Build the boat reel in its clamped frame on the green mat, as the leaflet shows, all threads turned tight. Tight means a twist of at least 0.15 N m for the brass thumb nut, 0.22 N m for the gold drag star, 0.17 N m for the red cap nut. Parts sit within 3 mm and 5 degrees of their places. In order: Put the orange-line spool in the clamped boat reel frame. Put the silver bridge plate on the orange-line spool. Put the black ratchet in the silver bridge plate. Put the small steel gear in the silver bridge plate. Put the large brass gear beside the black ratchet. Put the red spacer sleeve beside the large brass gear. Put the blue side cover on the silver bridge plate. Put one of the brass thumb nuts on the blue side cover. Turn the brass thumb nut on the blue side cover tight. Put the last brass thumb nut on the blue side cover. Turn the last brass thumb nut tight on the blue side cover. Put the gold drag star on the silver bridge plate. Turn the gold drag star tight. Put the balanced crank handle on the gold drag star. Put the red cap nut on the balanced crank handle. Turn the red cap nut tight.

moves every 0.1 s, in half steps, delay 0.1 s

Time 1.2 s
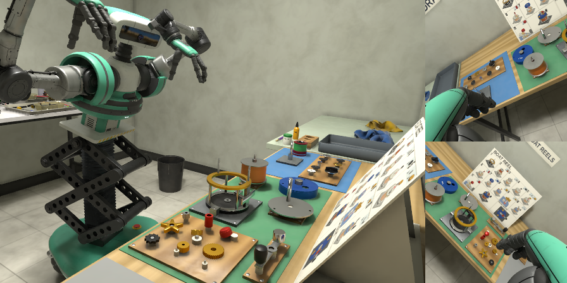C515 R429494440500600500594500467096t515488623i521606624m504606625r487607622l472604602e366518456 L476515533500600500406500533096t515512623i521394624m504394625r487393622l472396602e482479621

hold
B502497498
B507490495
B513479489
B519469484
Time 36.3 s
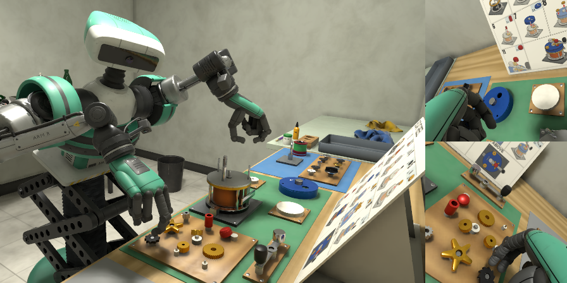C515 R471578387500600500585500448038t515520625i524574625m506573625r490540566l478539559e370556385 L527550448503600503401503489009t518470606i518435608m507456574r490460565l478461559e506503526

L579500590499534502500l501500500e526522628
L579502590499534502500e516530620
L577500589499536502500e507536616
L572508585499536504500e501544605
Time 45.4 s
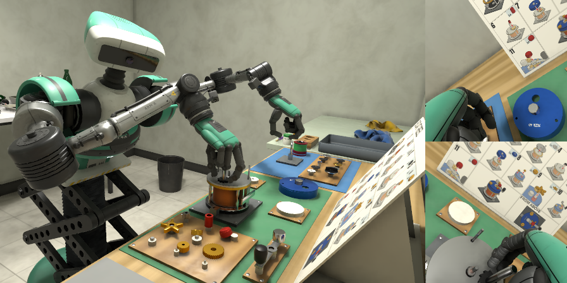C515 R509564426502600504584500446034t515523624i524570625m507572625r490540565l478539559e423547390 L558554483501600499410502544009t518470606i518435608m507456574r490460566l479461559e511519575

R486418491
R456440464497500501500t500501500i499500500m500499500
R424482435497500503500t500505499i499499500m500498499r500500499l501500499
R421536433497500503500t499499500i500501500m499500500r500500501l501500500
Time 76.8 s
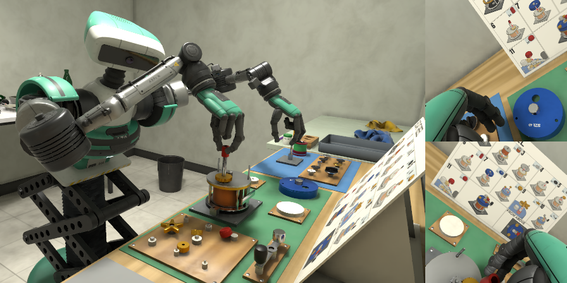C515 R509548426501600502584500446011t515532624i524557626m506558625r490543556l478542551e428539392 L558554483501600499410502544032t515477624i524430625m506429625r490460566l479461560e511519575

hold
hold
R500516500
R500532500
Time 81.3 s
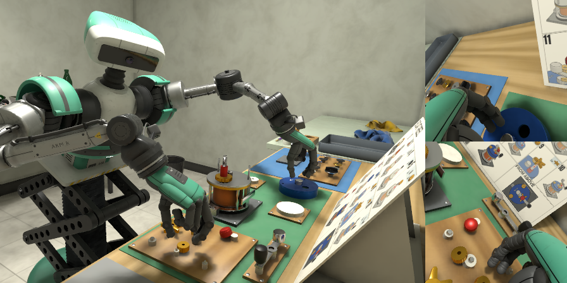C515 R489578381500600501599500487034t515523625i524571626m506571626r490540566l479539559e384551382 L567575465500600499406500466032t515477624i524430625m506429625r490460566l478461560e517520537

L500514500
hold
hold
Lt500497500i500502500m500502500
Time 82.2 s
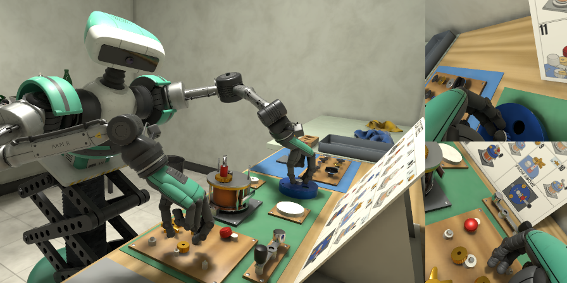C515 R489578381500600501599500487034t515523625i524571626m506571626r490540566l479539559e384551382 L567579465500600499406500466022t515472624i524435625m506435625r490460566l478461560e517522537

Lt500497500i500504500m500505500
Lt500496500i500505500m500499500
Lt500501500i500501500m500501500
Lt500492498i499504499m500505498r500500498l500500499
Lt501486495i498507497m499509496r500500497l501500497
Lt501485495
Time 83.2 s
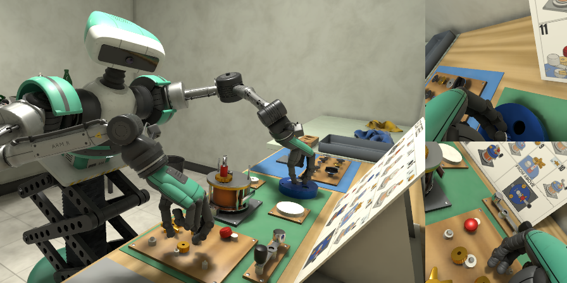C515 R489578381500600501599500487034t515523625i524571626m506571626r490540566l479539559e384551382 L567579465500600499406500466014t515468624i524439626m506439625r490460562l479461556e517522537

L500486500
L500480500t502484495i498508497m499508497r500499497l500500498
L499478502l500499498
L499474502r500499498l500499498
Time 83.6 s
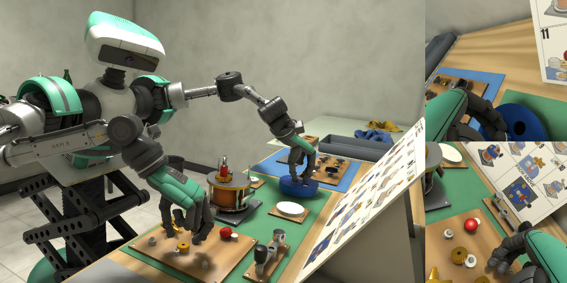C515 R489578381500600501599500487034t515523625i524571626m506571626r490540566l479539559e384551382 L567576465500600499406500466014t515468624i524439625m506439625r490460559l479460553e517521537

L500474500t502482494i499510497m500509496r500499498
L500482500t502480492i499511496m500510495l500499499
R498500499 Lt502479492r499499499l500499499
Lr499499499
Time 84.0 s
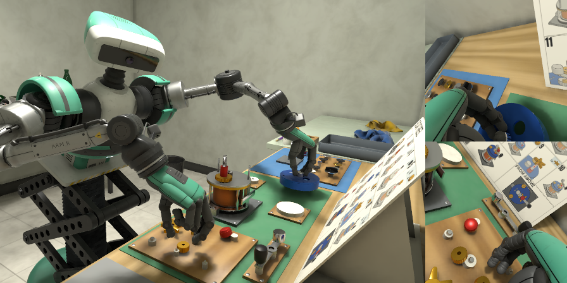C515 R489578381500600501599500487034t515523625i524571626m506571626r490540566l479539559e384551382 L567572465500600499406500466013t515468624i524439625m506440625r490459557l478459552e516520538

Lr499498499
L498496499500502500500e497492501
L491484495501514498500e497486507
L479470488501526498500e497484518
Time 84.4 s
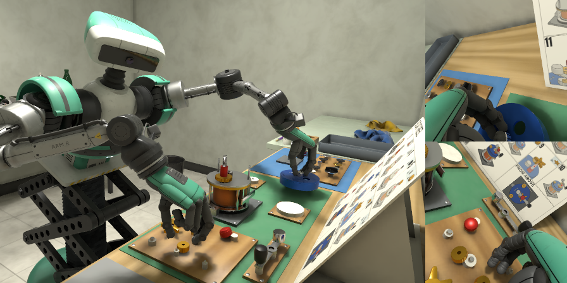C515 R489578381500600501599501487034t515523625i524571626m506571626r490540566l479539559e384551382 L567572465500600499405500468013t515468624i525439625m506440625r490457556l478458551e516519538

L462456481500536500500e496480526
L447452471500540500500e496480522
L434446460501538498500e491476512
L422444453501536498500e488470498
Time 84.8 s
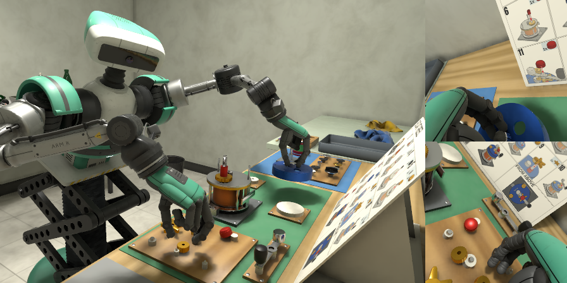C515 R489578381500600501599500487034t515523625i524571626m506571626r490540566l479539559e384551382 L558563460501600499400501494013t515468624i525439625m506440625r489457556l478458551e516515542

L416444451500534500500
L416442451500534500500
L418444452500534500500
L418444452500532500500e484474479
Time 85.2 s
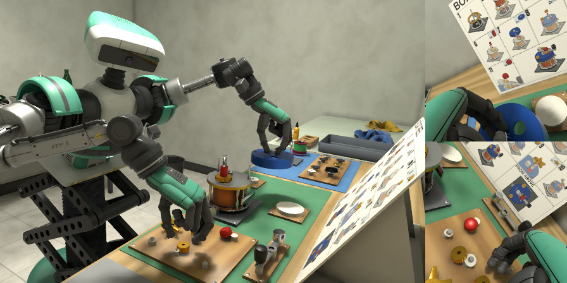C515 R489578381500600501599500487034t515523625i524571626m506571626r490540566l479539559e384551382 L540551449502600499402502520013t515468624i525439625m506440625r489457556l478458551e513510540

L416446451500532500500e482472474
L418446452500534500500e482476474
L425458456500538500500e487484478
L433472462501538498500
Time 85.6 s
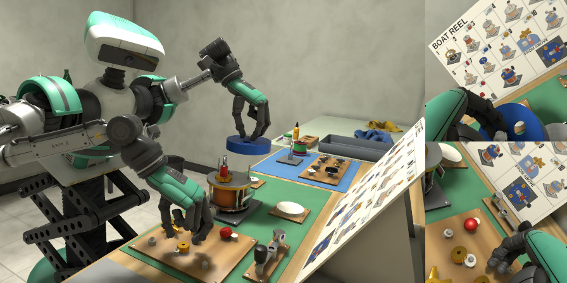C515 R489578381500600501599500487034t515523625i524571626m506571626r490540566l479539559e384551382 L522540438503600499411503545013t515468624i525439625m506440625r489457556l478458551e509504535

L454492474501530498500
L473510486500520500500
L491510495497510501500
hold
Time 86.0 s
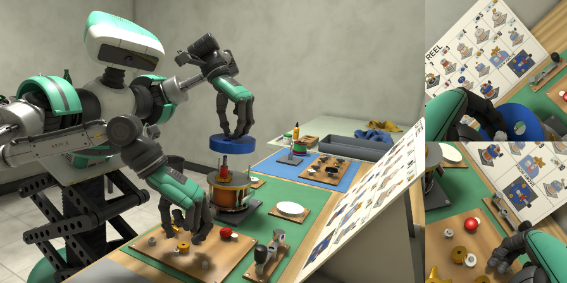C515 R489578381500600501599500487034t515523625i524571626m506571626r490540566l479539559e384551382 L513539433504600499421504562013t515468624i525439625m506440625r489457556l478458551e509504532

L499498502500500500500
Lt503479493i497512496
L500500500
L499510502503500499500
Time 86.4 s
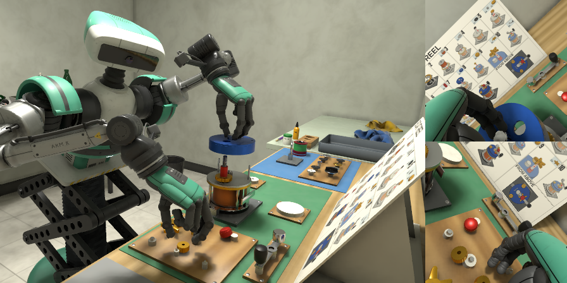C515 R489578381500600501599500487034t515523625i524571626m506571626r490540566l479539559e384551382 L513539433504600499422504562013t515468624i524439625m506440625r489457556l478458551e509504532

L497524503503500497500
L496538500
L497544501
L499544502e506510502
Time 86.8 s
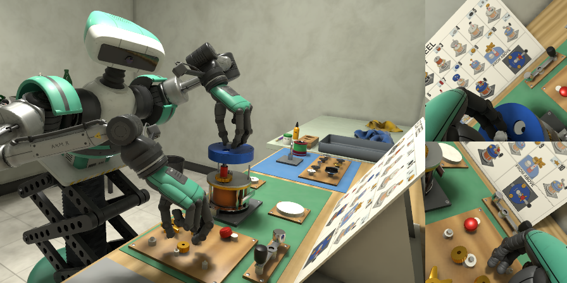C515 R489578381500600501599500487034t515523625i524571626m506571626r490540566l479539559e384551382 L513546433505600500422504562013t516468624i524439625m506440625r489457556l478458551e510506532

L499536502
L500518500
L498504499
hold
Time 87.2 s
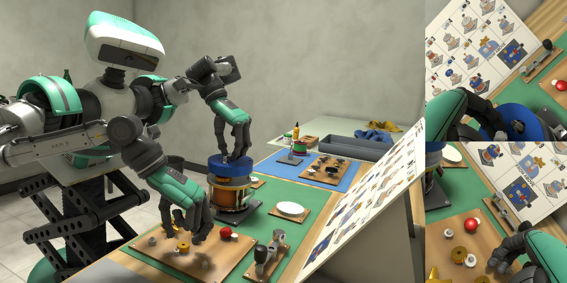C515 R489578381500600501599500487034t515523625i524571626m506571626r490540566l479539559e384551382 L513553433505600500422504562013t516468624i524439625m506440625r489457556l478458551e511508532

hold
L501502503500504504500
L504504501500506506500
L504506501500504504500
L502506501
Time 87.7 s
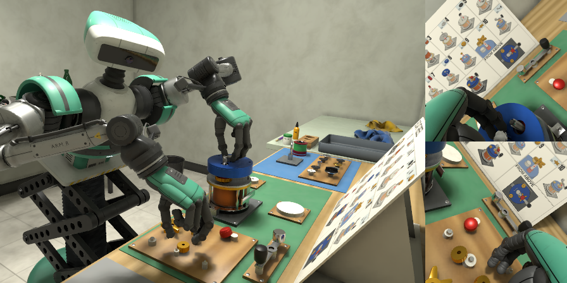C515 R489578381500600501599500487034t515523625i524571626m506571626r490540566l479539559e384551382 L513553433503600500423502564013t516468624i524439625m506440625r489457556l478458551e512509533

L500508500
L499508502
L499506502
hold
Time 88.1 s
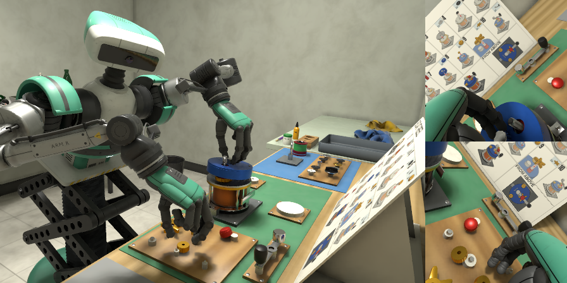C515 R489578381500600501599500487034t515523625i524571626m506571626r490540566l479539559e384551382 L514555434502600500423501564013t516468624i524439625m506440625r489457556l478458551e512510533

Lt501479492m500509496
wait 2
L496500499
L496498499
L499496497
hold
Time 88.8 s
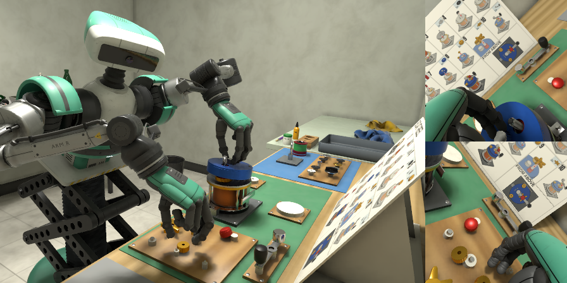C515 R489578381500600501599500487034t515523625i524571626m506571626r490540566l479539559e384551382 L514555434502600500423501564013t515467624i524439625m507439625r489457556l478458551e512510533

L500498500
L501498503
hold
L499498502
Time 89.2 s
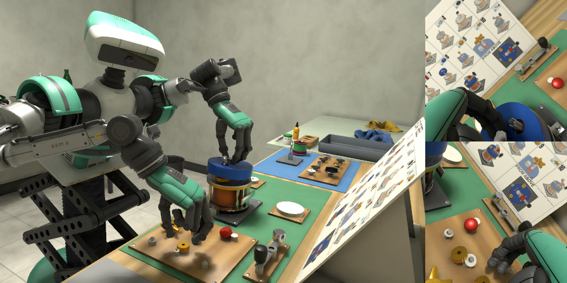C515 R489578381500600501599500487034t515523625i524571626m506571626r490540566l479539559e384551382 L514555433502600500423501564013t515468624i524439625m507439625r489457556l478458551e512510533

hold
L497498503
L496498500
hold
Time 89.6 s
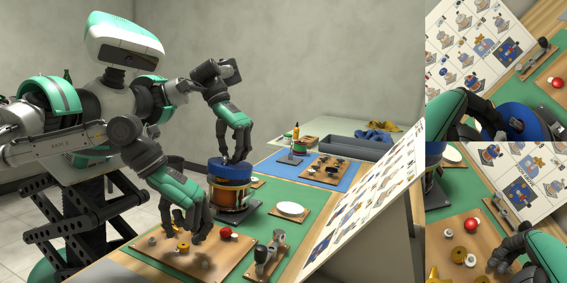C515 R489578381500600501599500487034t515523625i524571626m506571626r490540566l479539559e384551382 L513555434502600500423501564013t515467624i524439625m507439625r489457556l478458551e512510533

hold
L499500497
L501500498
L500500500
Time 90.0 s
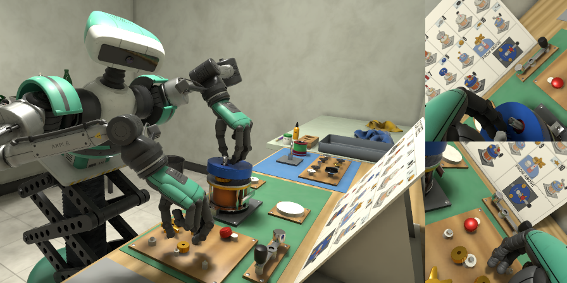C515 R489578381500600501599500487034t515523625i524571626m506571626r490540566l479539559e384551382 L513555433502600500423501564013t515467624i524439625m507439625r489457556l478458551e512510533

L501502503
L499504502
hold
hold
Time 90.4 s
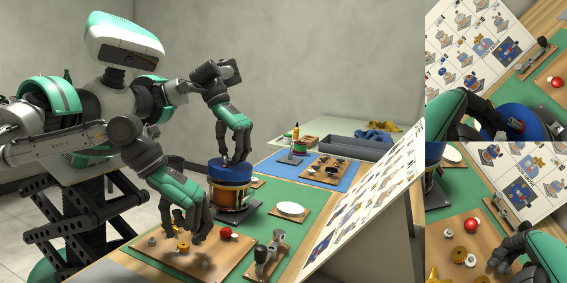C515 R489578381500600501599500487034t515523625i524571626m506571626r490540566l479539559e384551382 L513556433502600501423501564013t515467624i524439625m507439625r489457556l478458551e512511533

hold
L499504502
L499510502
L500512500
L500512500
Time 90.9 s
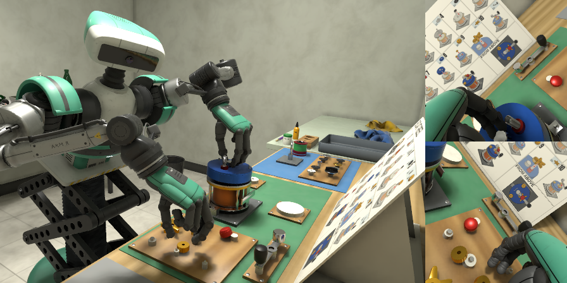C515 R489578381500600501599500487034t515523625i524571626m506571626r490540566l479539559e384551382 L513557434502600501423501564013t515467624i524439625m507439625r489457556l478458551e512511533

hold
L499502502
hold
hold
R500512500 Lt501489497i499506498m500505498
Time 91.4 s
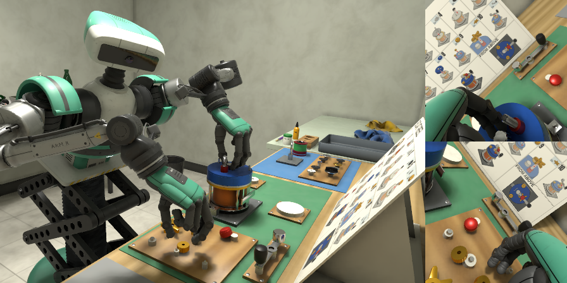C515 R489578381500600501599500487034t515523625i524571626m506571626r490540566l479539559e384551382 L513558433502600500423501564013t515468624i524439625m507440625r489457556l478458551e513512533

R499526502 Lt500499500i500501500m500501500
R499530502 Lt500501500i500499500m500499500
R500524500t500505500i500496500m500497500 Lt500502500i500498500m500498500
R500514500t500507500i500494500m500494500 Lt500502500i500498500m500498500
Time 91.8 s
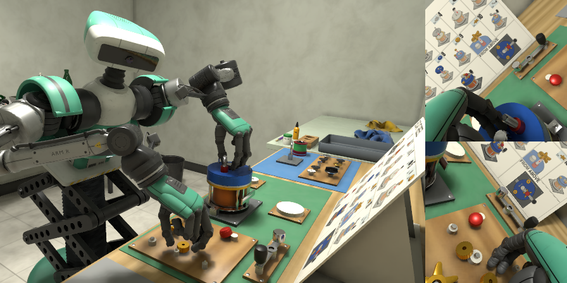C515 R489584381500600501599501487034t515523625i524571626m506571626r490540566l479539559e383552382 L513558433502600500423501564016t515469624i524437626m507438625r489457556l478458551e513512533

Rt500507500i500494500 Lt500503500i500497500m500497500
Rt500506500i500494500m500494500 Lt500507500i499493500m500493500r500501504l501502502
Rt500505500i500494500m500494500 Lt500507500i499493500l501502503
Rt500506500i500494500m500494500 Lt499507500i499494500m500496500r500502507l501502505
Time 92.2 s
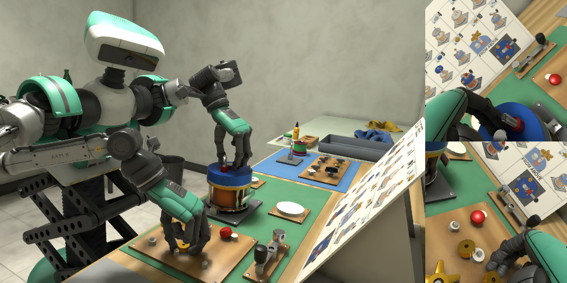C515 R489585381500600501599500487020t515530625i524564626m506564626r490540566l479539559e382552382 L513558434502600500423501564025t515473624i524433625m507433625r490458558l478459552e513512533

Rt500502499i499498499m500499499 Li500496500
Rt501509497i499496498m500497498r500500499l500500499 Li500497500r500499503
Rt501515495i498493498m500494497r500500497l501500497 Lt500500501i500499500r500501504l500500504
Rt502519493i499491497m500492496 Lt500494499i500502499m500503499r500501502l500500503
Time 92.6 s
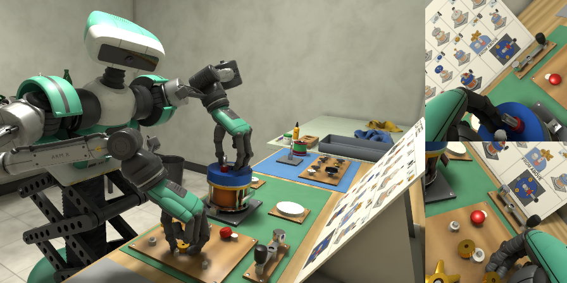C515 R489585381500600501599501487017t515531625i524562625m506562625r490540565l478539559e382552382 L513558434502600501423501564033t515478624i523429625m507431625r490459563l479461557e513512533

Rt502518494r500500497 Lt501487498i500506499m499506498r500501499l500499500
Ri498490497m500492497r500500497l501500498 Lt502482495i499509498m499508497l501500497
Rl500500498 L500496500r500500497l501499497
Rr500500497l500500498 L500476500t499508502i501497501m500495502r500500502l500500502e494484504
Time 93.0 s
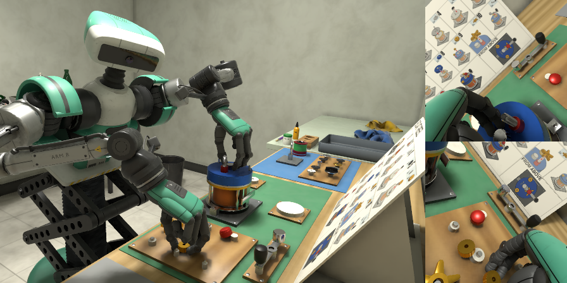C515 R489585381500600501599500487015t515532624i524562626m506562625r491540561l479539556e382552382 L513559434502600501423501564016t516467622i523435624m506437623r490460563l479461557e513512533

Rr500500497l500500498 L506454502t499511503i501495502m501493503r500500502l500500502
L518444520500498500500t499512503m501493503
Rr499501497l500501498 L536448541500494500500t500504501i500499501m500498501r500500502l500500501
L560464568499492502500
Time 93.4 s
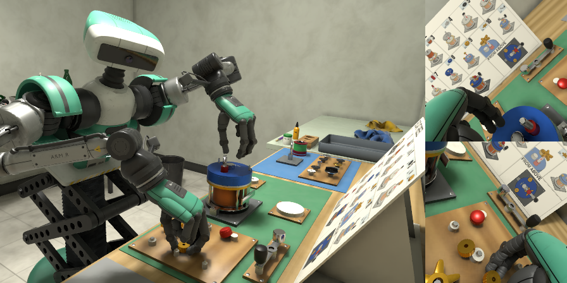C515 R489585381500600501599500487015t515532624i524562626m506562625r491540559l479539553e382552382 L516549436502600500423501563032t515477625i524430626m507430626r490460565l478461558e512509535

L578486587499488502500t500498499m500501499e511510583
Rt502517495r500501499l500501499 L585502597499486502500e509518589
L585508597500484500500e503520587
R500494500 L583512596500484500500i500500499e498522583
